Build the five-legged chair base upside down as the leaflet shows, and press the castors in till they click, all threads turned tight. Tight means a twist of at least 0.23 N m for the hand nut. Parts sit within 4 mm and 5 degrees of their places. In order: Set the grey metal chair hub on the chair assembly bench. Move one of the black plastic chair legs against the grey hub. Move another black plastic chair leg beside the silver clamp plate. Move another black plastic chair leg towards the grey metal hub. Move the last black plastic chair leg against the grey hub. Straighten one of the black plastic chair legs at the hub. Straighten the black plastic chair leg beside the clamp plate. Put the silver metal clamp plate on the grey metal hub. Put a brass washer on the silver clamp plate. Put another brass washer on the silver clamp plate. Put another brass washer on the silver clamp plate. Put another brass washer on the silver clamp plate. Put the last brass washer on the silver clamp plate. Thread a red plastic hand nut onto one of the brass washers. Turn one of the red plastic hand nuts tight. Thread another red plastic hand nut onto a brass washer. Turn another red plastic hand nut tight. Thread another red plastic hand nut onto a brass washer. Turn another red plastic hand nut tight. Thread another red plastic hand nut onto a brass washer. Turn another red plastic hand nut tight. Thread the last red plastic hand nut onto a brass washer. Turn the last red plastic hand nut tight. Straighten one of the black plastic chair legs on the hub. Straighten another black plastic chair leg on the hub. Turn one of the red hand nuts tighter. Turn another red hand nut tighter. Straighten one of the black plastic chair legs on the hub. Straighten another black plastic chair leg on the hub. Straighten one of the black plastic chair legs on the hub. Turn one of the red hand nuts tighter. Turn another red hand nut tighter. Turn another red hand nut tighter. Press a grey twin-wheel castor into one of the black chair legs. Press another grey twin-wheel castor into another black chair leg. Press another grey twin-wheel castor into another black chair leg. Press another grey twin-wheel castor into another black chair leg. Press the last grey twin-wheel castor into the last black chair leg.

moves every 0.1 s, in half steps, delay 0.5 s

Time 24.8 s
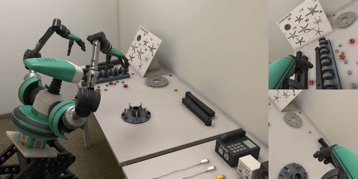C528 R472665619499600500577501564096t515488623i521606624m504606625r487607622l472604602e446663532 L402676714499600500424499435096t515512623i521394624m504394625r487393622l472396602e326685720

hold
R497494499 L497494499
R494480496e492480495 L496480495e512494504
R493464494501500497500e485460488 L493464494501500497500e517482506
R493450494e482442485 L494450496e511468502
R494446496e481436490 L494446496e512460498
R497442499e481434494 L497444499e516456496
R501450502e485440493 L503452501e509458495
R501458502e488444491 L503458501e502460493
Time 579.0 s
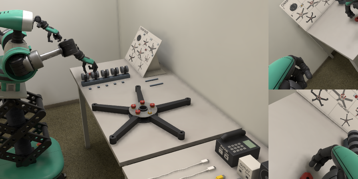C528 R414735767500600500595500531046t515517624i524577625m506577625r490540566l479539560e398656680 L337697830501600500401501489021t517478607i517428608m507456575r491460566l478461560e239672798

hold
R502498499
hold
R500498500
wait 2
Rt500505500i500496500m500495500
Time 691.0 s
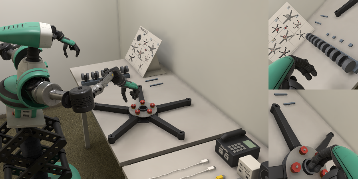C528 R491712617501600500583499556038t515520624i523573625m506573625r490540566l478539560e445657523 L386695749500600500401500488052t515487624i524419626m506420625r490460566l479461560e290670716

hold
hold
hold
R500504506500486500500
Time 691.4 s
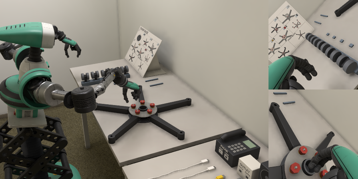C528 R492713617501600500583499556038t515520624i523573625m506573625r490540566l478539560e445657523 L387695749500600499401500488052t515487624i524419626m506420625r490460566l479461560e290670716

R503512514500472500500
R504518522500458500500
R504518528500448500500
R504520528500444500500
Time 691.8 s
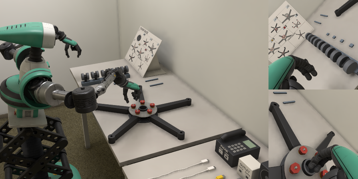C528 R492713617500600500583500556038t515520624i523573625m506573625r490540566l478539560e445657523 L388696749500600499401499488052t515487624i524419626m506420625r490460566l479461560e290670716

R505520526500448500500
R505516519500458500500
R503510514502470499500
R501506508502484499500
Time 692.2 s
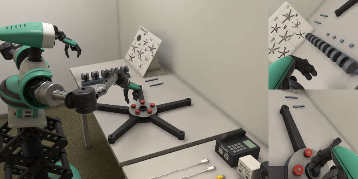C528 R493715620500600500571500570038t515520624i523573625m506573625r490540566l478539560e446658523 L388695749500600499401500488052t515487624i524419626m506420625r490460566l479461560e290670716

hold
hold
hold
hold
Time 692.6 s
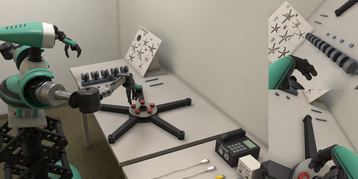C528 R494719626500600500541500591038t515520624i523573625m506573625r490540566l478539560e449661528 L388695749500600499401500488052t515487624i524419626m506420625r490460566l479461560e290670716

hold
R499500498
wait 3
R503516501498500501500e501494504
R505532502e506502511
